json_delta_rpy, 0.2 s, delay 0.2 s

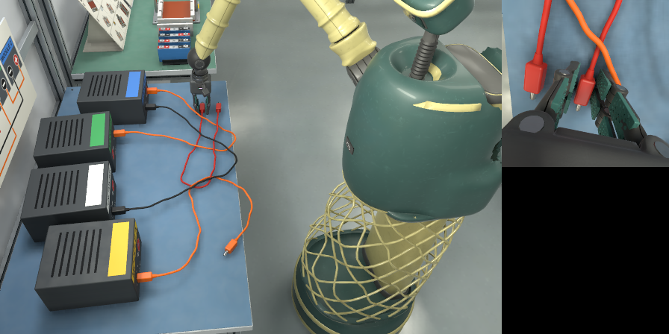R 615 -510 870, 0 0 -100, 99 -13 0, 27. Camera 712 899 1978, -15 -68 -72, -98 19 2

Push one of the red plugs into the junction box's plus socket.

{"arm": {"position": {"x": -1.1, "y": -4.3, "z": 2.1}, "grip": 0.00}}
